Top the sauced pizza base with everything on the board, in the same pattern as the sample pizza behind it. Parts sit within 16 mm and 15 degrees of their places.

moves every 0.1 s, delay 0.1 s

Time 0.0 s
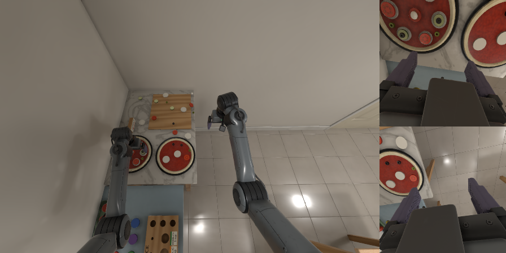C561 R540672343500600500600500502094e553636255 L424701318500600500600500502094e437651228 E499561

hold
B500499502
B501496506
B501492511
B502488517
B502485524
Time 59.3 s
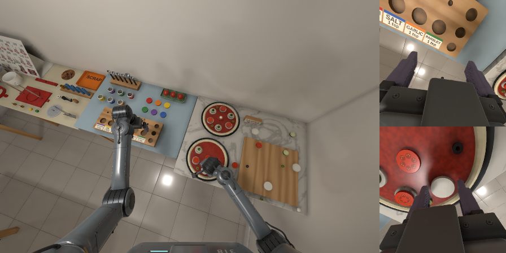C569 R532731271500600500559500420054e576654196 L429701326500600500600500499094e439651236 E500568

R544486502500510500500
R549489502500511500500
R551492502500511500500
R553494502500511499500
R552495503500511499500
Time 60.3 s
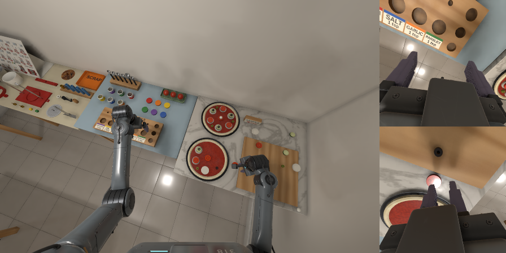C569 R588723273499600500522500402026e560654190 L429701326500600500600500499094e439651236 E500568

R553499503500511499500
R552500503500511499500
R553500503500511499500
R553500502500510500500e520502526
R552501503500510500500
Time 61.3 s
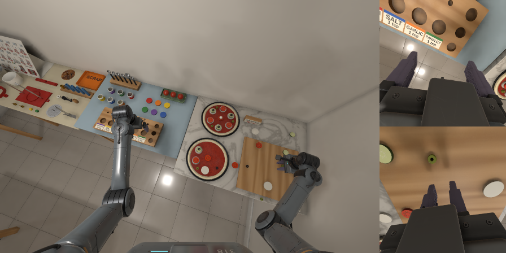C569 R647726275499600500479500402026e582654215 L429701326500600500600500499094e439651236 E500568

R526508501500505499500
R516508500500503500500
R507505500
hold
hold
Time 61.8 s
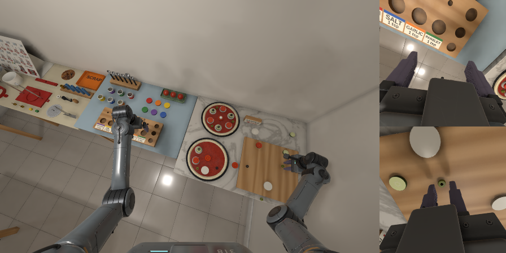C569 R653729275499600500475500403026e589652218 L429701326500600500600500499094e439651236 E500568

R499507502500500499500
R499513503500499498500
R499514501
R499512500500500500491
R500508500
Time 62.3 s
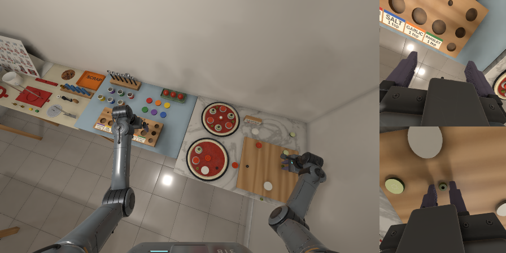C569 R653735276501600500476500403026e590651218 L429701326500600500600500499094e439651236 E500568

R500504501
R500502500
hold
R500501500
hold
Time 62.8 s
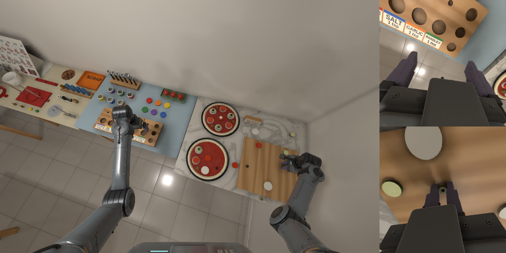C569 R653736276501600500476500403017e591651218 L429701326500600500600500499094e439651236 E500568

hold
hold
R500500500500500501500
hold
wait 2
R498493500
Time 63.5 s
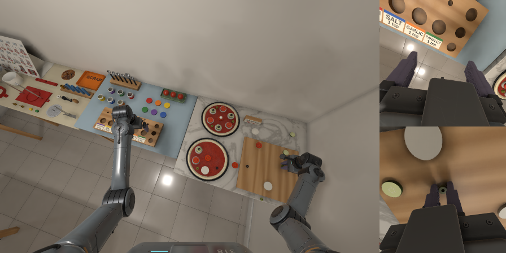C569 R653736276500600500476500403017e591651218 L429701326500600500600500499094e439651236 E500568

R494486500
R481484501
R468485502
R457488503
R452491503
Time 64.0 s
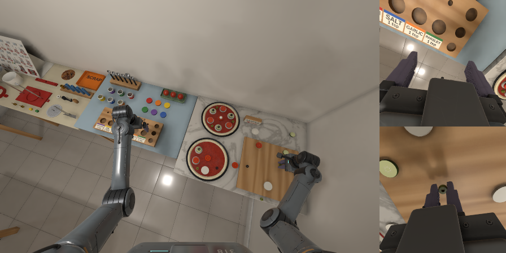C569 R640728277500600500476500403017e579654214 L429701326500600500600500499094e439651236 E500568

R449494503
R449496503
R450497503
R450498503
R449498503
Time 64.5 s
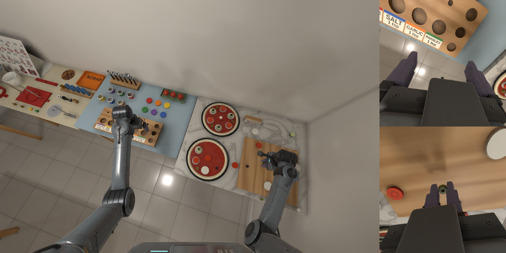C569 R612725279500600500476500403017e565655203 L429701326500600500600500499094e439651236 E500568

R449499503
R449501503
R450502503
R451502503
R450503503
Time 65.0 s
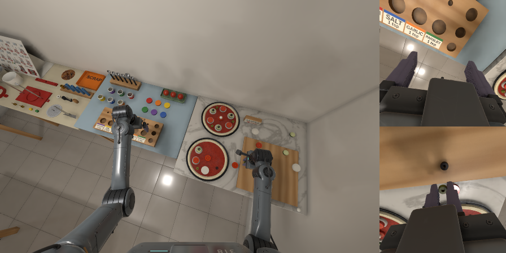C569 R584726281500600500476500403017e563654194 L429701326500600500600500499094e439651236 E500568

R450505503
R452506503e511500501
R459507503e511501504
R467508502e505501506
R476509502e501501506
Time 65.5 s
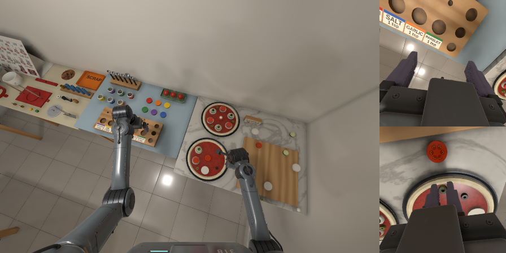C569 R558730282500600500476500403017e568655194 L429701326500600500600500499094e439651236 E500568

R486509501e500501505
R494506500500500500500e499501502
R498502500
hold
hold
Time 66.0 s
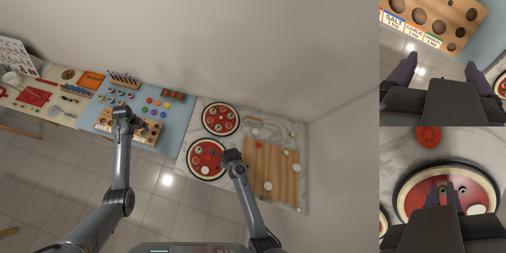C569 R556732283500600500476500403017e568655196 L429701326500600500600500499094e439651236 E500568

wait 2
R501506501
R501512501
R501511501
R500508500500500500504
hold
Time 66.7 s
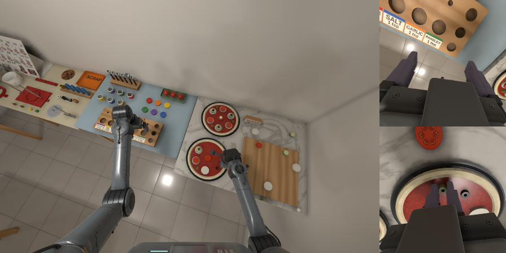C569 R556736283500600500476500403017e568655197 L429701326500600500600500499094e439651236 E500568

hold
hold
hold
hold
R501492500500499500500
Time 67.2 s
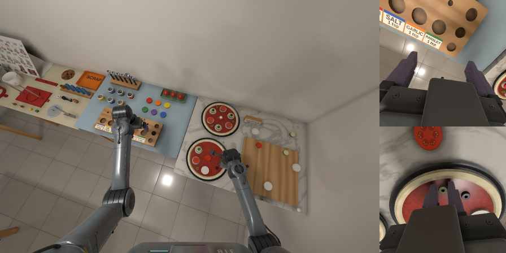C569 R556736283500600500476500403021e568655197 L429701326500600500600500499094e439651236 E500568

R503483498500497500505
R510481490500491500500
R519482481500485500500
R525486475500483500500
R526491474500482500500
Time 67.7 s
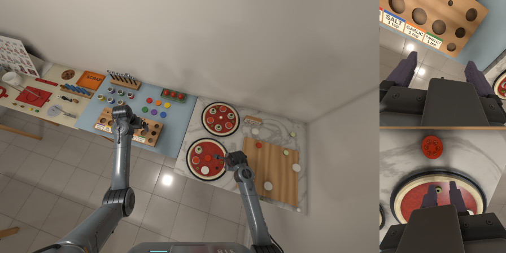C569 R563727276500600500496500400026e568653187 L429701326500600500600500499094e439651236 E500568

R526494474500481500500
R527495473500481500500
R528497473499482500500
R528499473499482500500
R527499473500482500500e493494486
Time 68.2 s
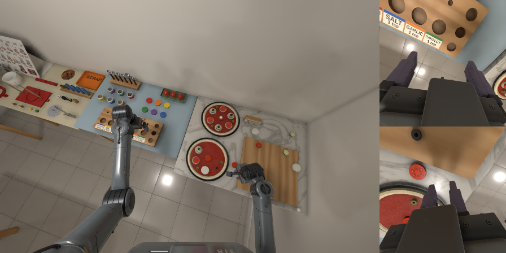C569 R580725259500600500534500406026e562649176 L429701326500600500600500499094e439651236 E500568

R527500473500482500500e495494488
R528501473500481500500e495496491
R528502473500481500500e496497493
R528502473500482500500
R527503473500482500500
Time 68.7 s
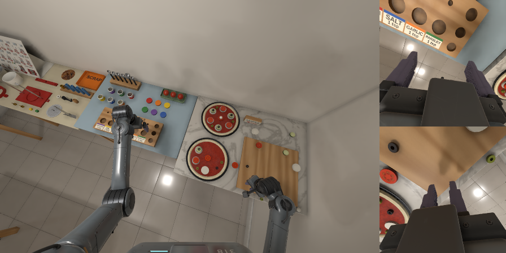C569 R594725245500600501563501422026e560647171 L429701326500600500600500499094e439651236 E500568

R527504474500482500500
R528506473499482499500
R527508474500482499500
R524509476500483500500
R517510483500488500500
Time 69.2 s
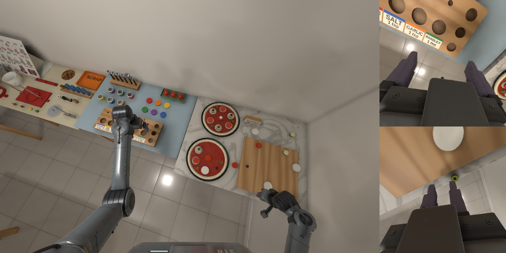C569 R608729231500600500585500448026e572643163 L429701326500600500600500499094e439651236 E500568

R510511490500493500500
R504507496
R502502499
R500500500500500500500
hold
R500501500
R500507502500497500500
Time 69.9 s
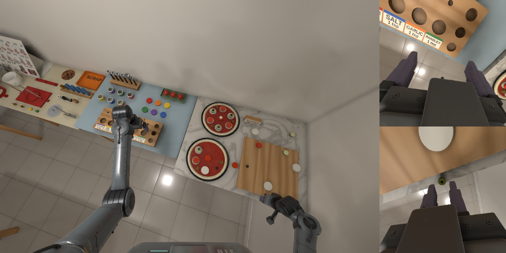C569 R611732228500600500589500454026e576641161 L429701326500600500600500499094e439651236 E500568

R500512503499495500500
R500513502499496500500
R500511501500499500490
R500508500
R500505500
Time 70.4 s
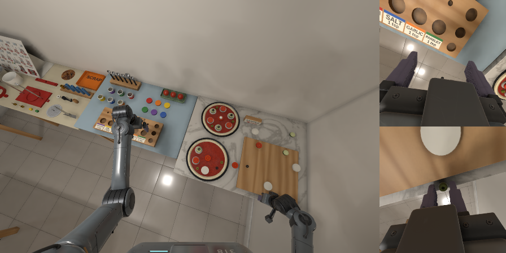C569 R611738229500600499591500458026e579641162 L429701326500600500600500499094e439651236 E500568

hold
hold
hold
R500500500500500500503
hold
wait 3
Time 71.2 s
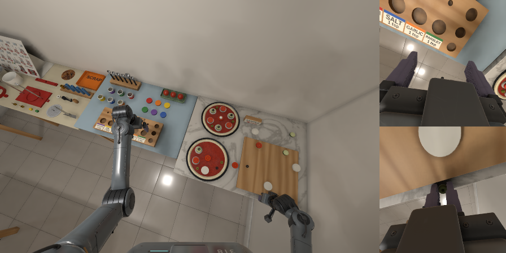C569 R611739229500600500591500458019e579641162 L429701326500600500600500499094e439651236 E500568

R500500500500500500496
hold
hold
hold
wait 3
R498493502500499500500
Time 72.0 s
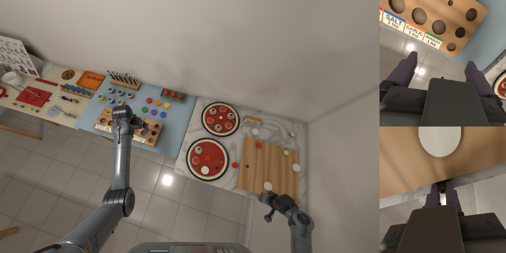C569 R611739229500600500591500458015e579641162 L429701326500600500600500499094e439651236 E500568

R494485506500498500500
R484482515500495500500
R474482526500490500500
R467485534500487500500
R464488536500487500500
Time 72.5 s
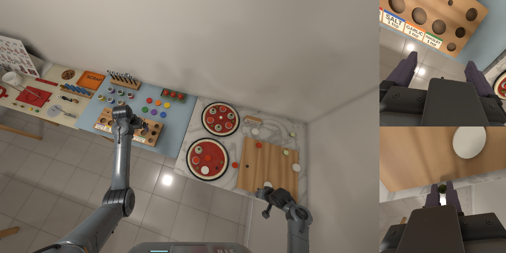C569 R598729242500600500596500473015e576644166 L429701326500600500600500499094e439651236 E500568

R462489537500486500500
R462491538500486500500
R462493539500486500500
R461494538500486501500
R461495538500486501500
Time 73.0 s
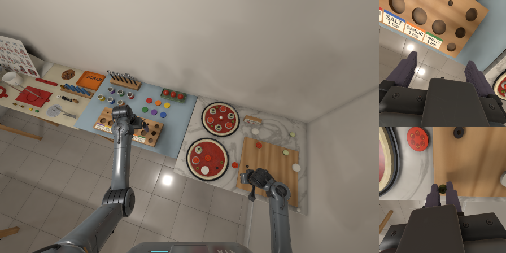C569 R577725263500600500600500500015e574651180 L429701326500600500600500499094e439651236 E500568

R461496538500486500500
R462496538500486500500
R462497538500486500500
R461499538500486500500
R462500538500486500500
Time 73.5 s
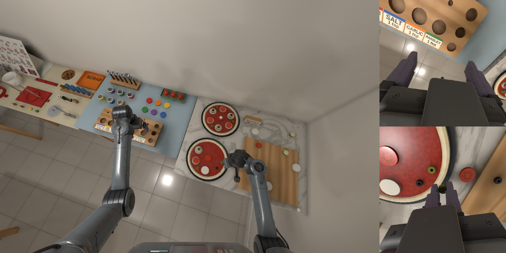C569 R556724284501600500596499527015e572655201 L429701326500600500600500499094e439651236 E500568

R462500538501486501500
R461501538501487501500
R461504538500487501500
R462506538500486501500
R467509533500487500500
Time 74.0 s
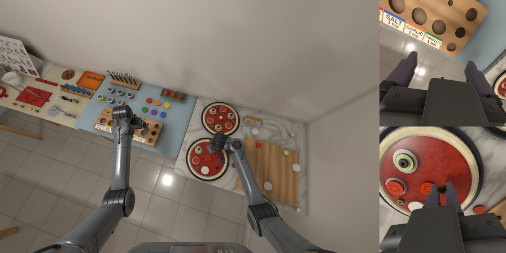C569 R535726305500600500586500551015e570653228 L429701326500600500600500499094e439651236 E500568

R473511526500490500500
R482513517500493501500
R490513509501496501500
R497508503
hold
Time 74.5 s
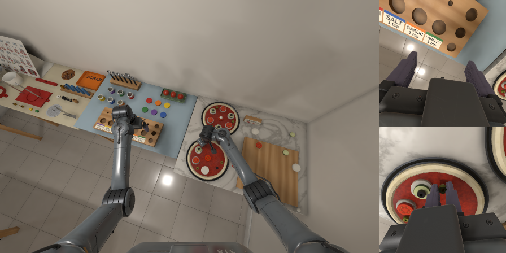C568 R528731312500600500581500559015e568649241 L429701326500600500600500499094e439651236 E500568

R500500500500500500500
hold
hold
hold
R501507500500508500500
R501513501500514500500
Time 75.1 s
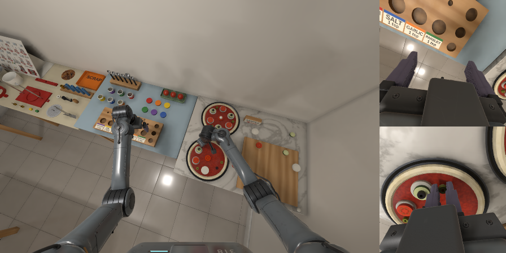C569 R528733312500600500583500555015e568649241 L429701326500600500600500499094e439651236 E500568

R500513500500510500500
R500508501500504500506
hold
hold
hold
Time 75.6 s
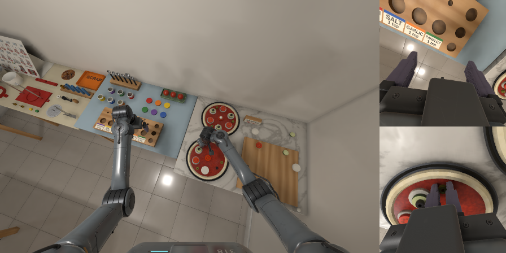C569 R528737312500600500588500547015e568648242 L429701326500600500600500499094e439651236 E500568

hold
hold
hold
hold
R501492499
R504484499500501500537
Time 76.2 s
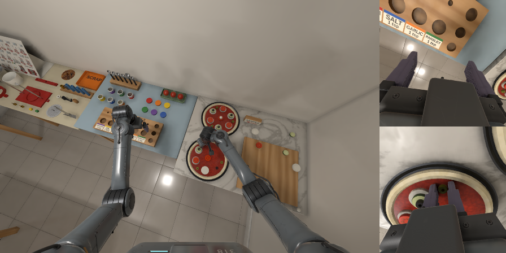C569 R529735312500600500588500547021e568649241 L429701326500600500600500499094e439651236 E500568

R518482495500507500500
R533484491500512500500e511508478
R544488488500515499500
R550490488500517499500
R551492487499518500500
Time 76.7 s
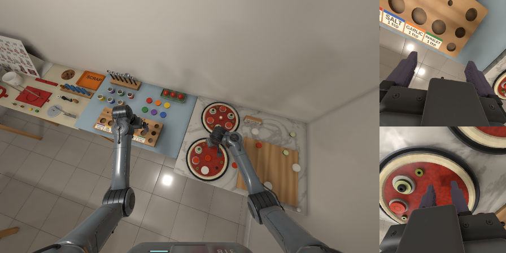C569 R547727308500600500597500526046e573653228 L429701326500600500600500499094e439651236 E500568

R552494487499518500500
R551496487500518500500
R551496486500518500500
R551496487500518500500
R551497488500517499500
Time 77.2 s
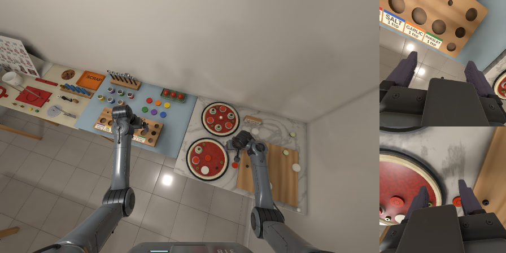C569 R575724300499600500600501491058e573655216 L429701326500600500600500499094e439651236 E500568

R552498487500517499500
R552498487500518499500
R551498487500518500500
R551499488500517500500
R551499488500517500500
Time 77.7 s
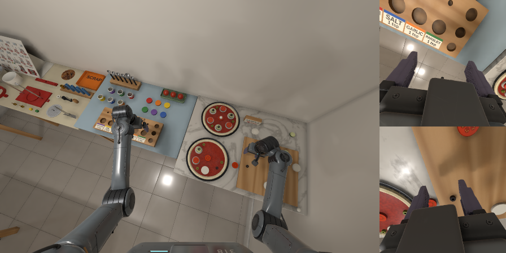C569 R604723292500600500591500459058e575655214 L429701326500600500600500499094e439651236 E500568

R552499487500518499500e515498504
R551500487500518499500e519497504
R552500487500517499500
R551501487500517500500
R552501487500518500500
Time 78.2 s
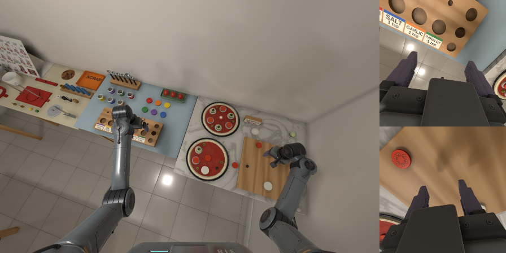C569 R632723285500600500572500431058e584653217 L429701326500600500600500499094e439651236 E500568

R552501487500518499500
R552502488500517499500
R551504487500517500500
R550504488500517500500
R544505489500515499500
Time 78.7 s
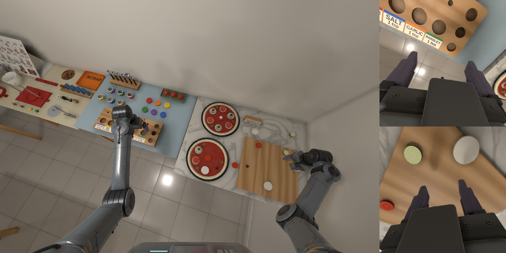C569 R661725278499600500545500411058e600647221 L429701326500600500600500499094e439651236 E500568

R537506490500513499500
R526508493500509500500
R516508496500505500500
R507505498500502499500
hold
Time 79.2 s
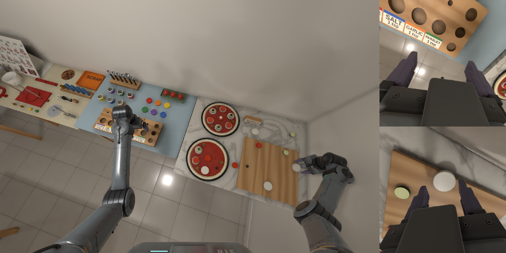C569 R674728274500600500531500405058e609642223 L429701326500600500600500499094e439651236 E500568

hold
hold
R499507500
R498514498500501501500
R498515499
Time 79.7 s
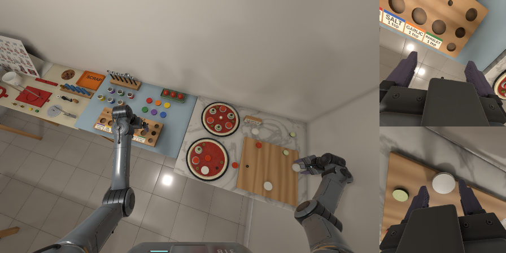C569 R673732274500600500531500405058e610641224 L429701326500600500600500499094e439651236 E500568

R500512500500500500490
R500508500
R500505500
hold
R500500500
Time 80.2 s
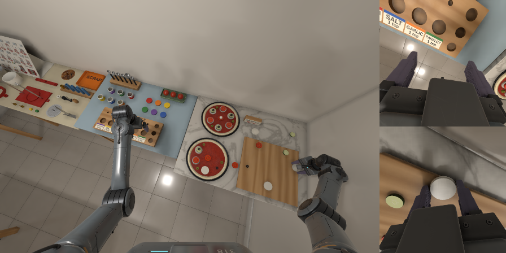C569 R673736274500600500531500405049e611640225 L429701326500600500600500499094e439651236 E500568

hold
hold
hold
R498493501
R493486502
R480485503
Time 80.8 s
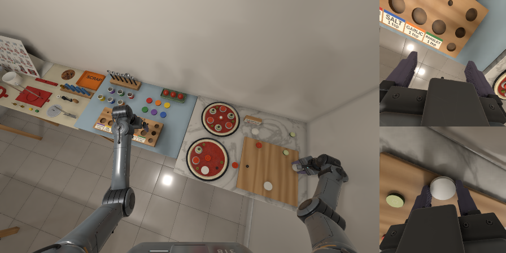C569 R673734274500600500531500405049e609642223 L429701326500600500600500499094e439651236 E500568

R466487505500499500500
R456489507
R451491508
R449494508499499500500
R448496509
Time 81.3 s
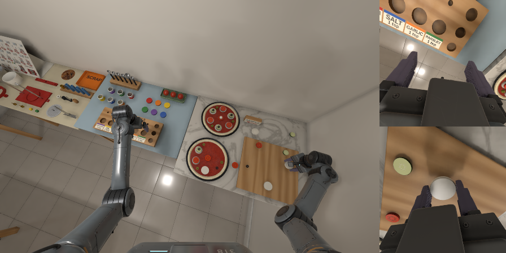C569 R649727278500600500532500405049e589652217 L429701326500600500600500499094e439651236 E500568

R449496509
R449497508500499500500
R449498508
R449499509500499501500
R449500509
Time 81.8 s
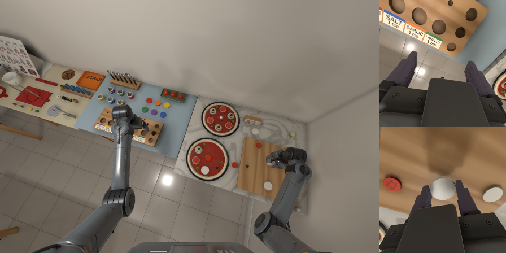C569 R620725283500600500534499406049e573655210 L429701326500600500600500499094e439651236 E500568

R449500509500499500500
R449501508
R449501508
R449501508500499501500
R450502509
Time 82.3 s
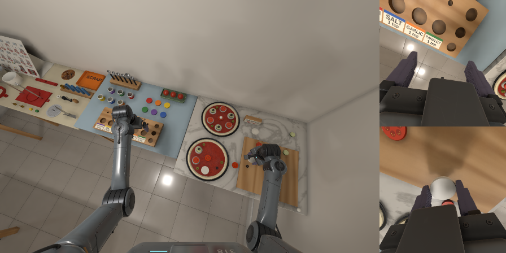C569 R595725287500600499535499406049e567655203 L429701326500600500600500499094e439651236 E500568

R450503509500499500500
R450503509
R450505508501499500500e505500505
R451506508
R458507507500499501500
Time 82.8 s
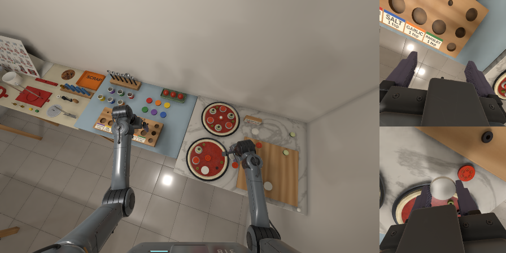C569 R564728293501600500536500407049e569655205 L429701326500600500600500499094e439651236 E500568

R464508506
R475508505500499500500
R486508503
R494505501
hold
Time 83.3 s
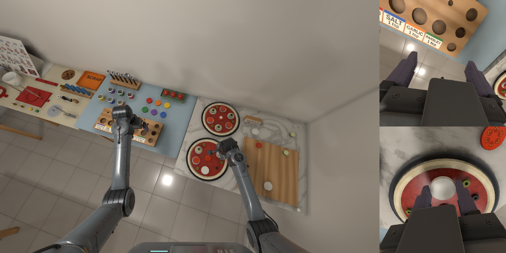C569 R552732295501600499537499407049e569655209 L429701326500600500600500499094e439651236 E500568

hold
hold
R500507500500500501500
R500513500
R500511500
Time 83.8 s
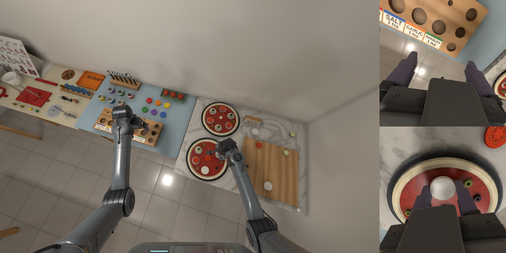C569 R552735295500600500537500407049e568655210 L429701326500600500600500499094e439651236 E500568

R501507500501500500505
R500504499
hold
hold
hold
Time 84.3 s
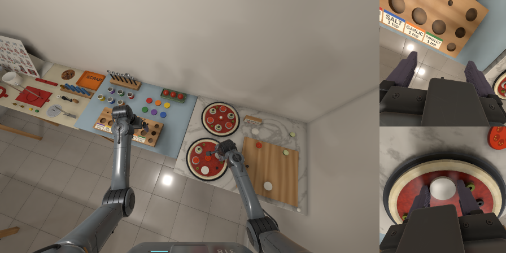C569 R552737295500600500537501407054e569655210 L429701326500600500600500499094e439651236 E500568

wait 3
R501492500
R504484498500501500477
R515482490500502499500
R527483481500504499500
R537487474500506498500
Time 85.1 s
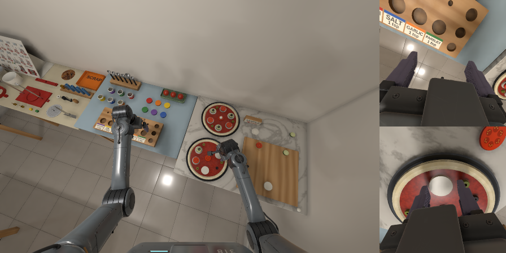C568 R558729290500600501534500406034e569655202 L429701326500600500600500499094e439651236 E500568

R541491471500506498500
R544493471501506498500
R543495470501506498500
R543496470500506497500
R543497470500506497500
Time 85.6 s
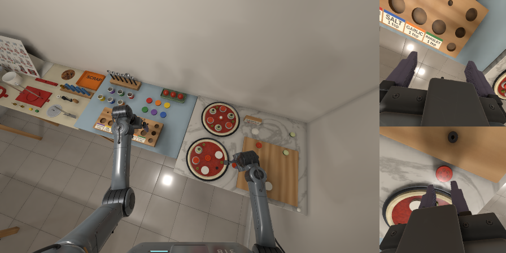C569 R582725274505600501523500403031e568653185 L429701326500600500600500499094e439651236 E500568

R544498470500506498500
R543499469500506498500e492495485
R543499470500506497500
R544499470500506497500
R543499470500506498500
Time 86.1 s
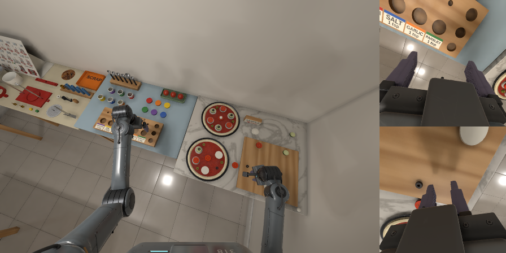C569 R604725258509600501513500401031e563650178 L429701326500600500600500499094e439651236 E500568

R543500470500507498500
R544501470500507497500
R544501470500506497500
R543501469500506498500e505502505
R543502470500506498500
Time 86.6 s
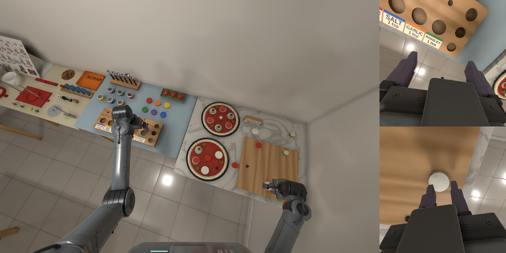C569 R630725239513599500499500400031e561651180 L429701326500600500600500499094e439651236 E500568

R544502470500506497500
R543503469499506497500
R543504470499506498500
R542505471500506498500
R537506474500505498500
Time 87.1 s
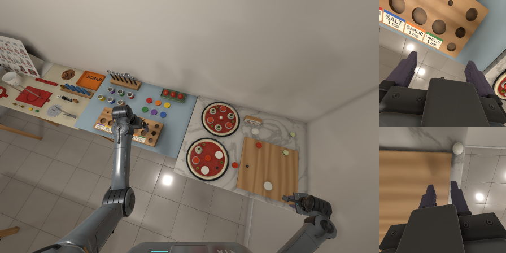C569 R652727224516599498489500401031e570652183 L429701326500600500600500499094e439651236 E500568

R531507477499505498500
R522508485
R513508491500502499500
R505505495
R501502498
